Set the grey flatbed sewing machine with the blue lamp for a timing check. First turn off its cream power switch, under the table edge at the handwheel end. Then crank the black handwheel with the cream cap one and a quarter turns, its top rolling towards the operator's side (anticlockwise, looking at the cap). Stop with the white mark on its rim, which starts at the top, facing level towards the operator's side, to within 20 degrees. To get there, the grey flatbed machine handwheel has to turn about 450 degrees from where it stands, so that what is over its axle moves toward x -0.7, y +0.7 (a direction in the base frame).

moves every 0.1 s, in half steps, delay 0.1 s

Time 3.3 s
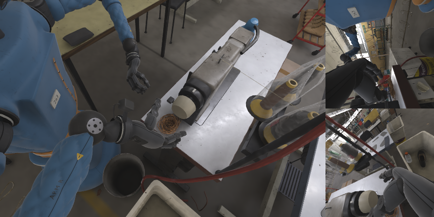C559 R520605304554534577560549437096t517487622i529606623m506607625r482607621e449583213 L498656369572546448549520585034t517479623i526428625m506428624r485428621e439601471

R504512502514504501500e512564499 L504528498511508479500
R502510504514502501500e508560500 L502528498509508482500
R500510504514502499500e506558504 L500526498509508482500
R500510506514502499500e504560502 L500528498511508479500
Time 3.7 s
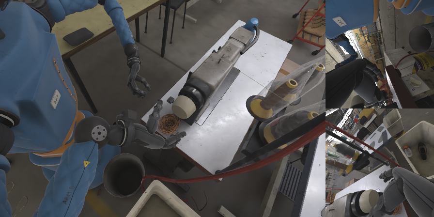C559 R521608304555526579558556441096t517487622i529606623m506607625r482607621e451596213 L499663368574539446557506582034t517479623i526428625m506428624r485428621e441605470

R500512506516500501500e502562508 L502530498513510477500
R502516504518500501500e496564506 L502534498513510475500
R502518504520502501500e494566508 L502538496515510471500
R500520506522500503500e488574511 L502546498518510465500
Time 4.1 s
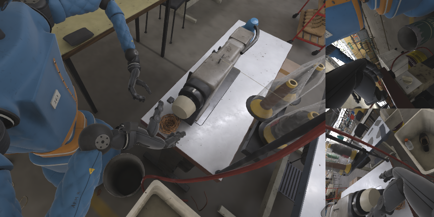C559 R522611305556516581557564448096t517487622i529606623m506607625r482607621e451609214 L499670367577530443562487577034t517479623i526428625m506428624r485428621e442610468

R500522508526500503500e483580513 L504556498522510457500
R500526508532498502500e475578513 L506564496526510451500
R500530508534496502500e467572512 L506570496528510449500
R500528506530496503500e467564514 L506566498528508451500
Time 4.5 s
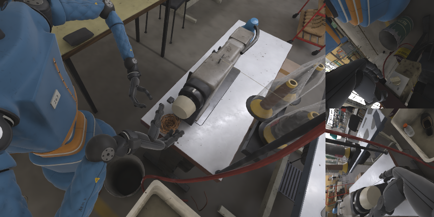C559 R523617307554499584556575464096t517487622i529606623m506607625r482607621e446625216 L501683366579513441558453567034t517479623i526428625m506428624r485428621e442620465

R498522504524496503500e473554515 L504552498522506459500
R496514504518498501500e481542513 L502536500515502471500
Re490522508 L500516500507500486500
R498498502502500500500
